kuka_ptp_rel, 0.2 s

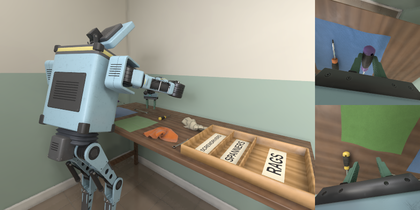R joints 87 48 -73 113 77 -96 55, 437 -218 939, 0 0 -100, -13 99 0, 51. L joints 110 40 -103 76 105 -76 -74, 564 256 944, -7 -17 -98, 95 -31 -1, 31. Torso joints 466. Base. Camera -687 -756 1246, 90 38 -22, 40 -92 2

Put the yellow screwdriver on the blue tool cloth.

R: PTP_REL {A1 -2.11, A2 4.65, A3 1.03, A4 -1.57, A5 -0.47, A6 2.21, A7 0.11}
L: GRIP(23.3)
